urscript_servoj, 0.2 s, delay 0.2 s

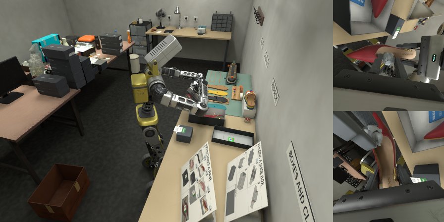R joints 70 21 -74 97 -72 99 32, 312 -13 206, -55 17 -81, 56 -64 -52, 48. L joints 56 34 -61 84 -56 93 19, 369 59 202, -60 -65 -47, -11 -52 85, 33. Torso joints 470. Base. Camera -133 -1363 1141, 16 79 -59, 98 -21 -1
servoj([1.2136, 0.3747, -1.2863, 1.6992, -1.2588, 1.7284, 0.5530]) # right
rq_move(145) # right
servoj([0.9803, 0.5908, -1.0733, 1.4661, -0.9813, 1.6211, 0.3362]) # left
rq_move(178) # left
set_torso([0.470])
set_base([0.000, 0.000, 0.0000])

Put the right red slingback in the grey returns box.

servoj([1.2134, 0.3715, -1.2863, 1.6963, -1.2592, 1.7273, 0.5520]) # right
rq_move(165) # right
servoj([0.9475, 0.5832, -1.1221, 1.5911, -1.0488, 1.5397, 0.4157]) # left
rq_move(177) # left
set_base([0.000, 0.000, -0.0001])
